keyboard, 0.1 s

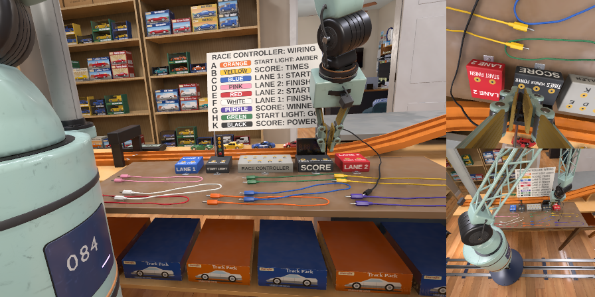R 312 211 797, 10 88 47, -99 3 15, 11. Base. Camera 303, -2 25 97, 100 7 0

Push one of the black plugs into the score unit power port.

> f2 l1 x10
